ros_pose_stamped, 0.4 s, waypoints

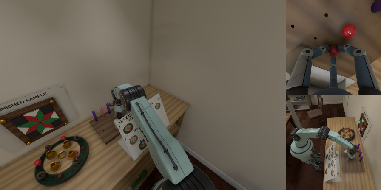R 630 -184 53, 1 0 -100, 4 -100 0, 28, tips 0 -21 147, 20 11 146, -19 12 147. Base. Camera 30 148 782, 56 -57 -60, -71 -70 0
pose: {position: {x: 0.6296, y: -0.1837, z: 0.0528}, orientation: {x: 1.000, y: 0.018, z: 0.004, w: 0.001}}
gripper: {position: 0.0281}
thumb: {thumb_x: 0.0000, thumb_y: -0.0210, thumb_z: 0.1467}
index: {index_x: 0.0196, index_y: 0.0114, index_z: 0.1464}
middle: {middle_x: -0.0193, middle_y: 0.0115, middle_z: 0.1467}
base: {forward: 0.0000, left: 0.0000, turn_left: 0.000}

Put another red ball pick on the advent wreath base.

pose: {position: {x: 0.6296, y: -0.1837, z: 0.0675}, orientation: {x: 1.000, y: 0.018, z: 0.004, w: 0.001}}
gripper: {position: 0.0121}
thumb: {thumb_x: 0.0000, thumb_y: -0.0100, thumb_z: 0.1424}
index: {index_x: 0.0082, index_y: 0.0050, index_z: 0.1410}
middle: {middle_x: -0.0057, middle_y: 0.0030, middle_z: 0.1404}
base: {forward: 0.0000, left: 0.0006, turn_left: 0.000}
